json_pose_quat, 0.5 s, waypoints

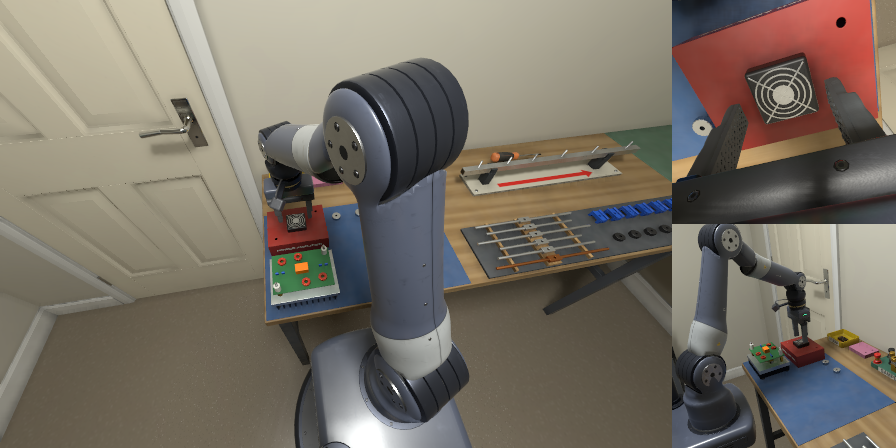R 462 175 89, 0 0 -100, -1 100 0, 66. Base. Camera 14 142 624, 60 -10 -80, -17 -99 0
{"arm": {"position": [0.462, 0.175, 0.089], "rotation": [0.000, -0.005, 1.000, -0.002], "gripper": 0.066}, "base": [0.000, 0.000, 0.000]}

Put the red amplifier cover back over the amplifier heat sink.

{"arm": {"position": [0.460, 0.175, 0.065], "rotation": [0.000, -0.007, 1.000, -0.002]}}
